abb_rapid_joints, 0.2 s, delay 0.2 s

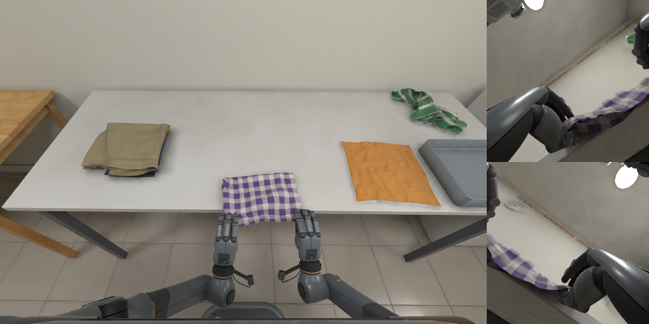R joints -4 27 -46 55 -135 -92 167, 419 -182 807, 100 6 -3, 3 0 100, 15, tips 17 31 124, 25 62 125, 6 62 124, -14 62 121. L joints 8 13 -70 44 -119 -100 151, 407 35 804, 100 -7 -3, -3 2 -100, 20, tips 17 -26 124, 25 -63 125, 6 -63 125, -14 -63 121. Torso joints 715. Base. Head 0 52. Camera 125 0 1464, 62 0 -78, 0 -100 0
T_ROB_R: MoveAbsJ [-3.9,26.8,-45.5,54.9,-134.7,-91.7,167.2], vmax, fine, tool0;
T_ROB_R: g_MoveTo 14.9;
T_ROB_R: Set_thumb [17.1,30.5,123.5];
T_ROB_R: Set_index [24.8,61.7,124.7];
T_ROB_R: Set_middle [5.6,62.2,124.5];
T_ROB_R: Set_ring [-13.9,62.1,120.9];
T_ROB_L: MoveAbsJ [8.3,13.3,-70.3,44.2,-119.1,-99.6,151.4], vmax, fine, tool0;
T_ROB_L: g_MoveTo 20.3;
T_ROB_L: Set_thumb [16.7,-26.2,123.7];
T_ROB_L: Set_index [24.9,-63.0,125.0];
T_ROB_L: Set_middle [5.6,-63.1,125.0];
T_ROB_L: Set_ring [-14.0,-63.4,121.4];
Set_torso [715.3];
Set_base [0.0,0.0,0.0];
Set_head [0.0,51.7];

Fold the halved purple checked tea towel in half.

T_ROB_R: MoveAbsJ [-3.8,26.4,-45.6,54.1,-134.8,-92.1,167.4], vmax, fine, tool0;
T_ROB_R: g_MoveTo 0.0;
T_ROB_R: Set_thumb [18.1,46.4,118.9];
T_ROB_R: Set_index [23.7,52.1,122.1];
T_ROB_R: Set_middle [5.6,56.7,122.9];
T_ROB_R: Set_ring [-12.9,55.6,120.9];
T_ROB_L: MoveAbsJ [8.3,13.0,-70.3,43.6,-119.2,-99.9,151.7], vmax, fine, tool0;
T_ROB_L: g_MoveTo 5.5;
T_ROB_L: Set_thumb [16.7,-34.1,123.7];
T_ROB_L: Set_index [23.7,-54.1,125.1];
T_ROB_L: Set_middle [5.6,-54.5,125.0];
T_ROB_L: Set_ring [-12.8,-54.5,121.0];
Set_head [-0.2,51.7];
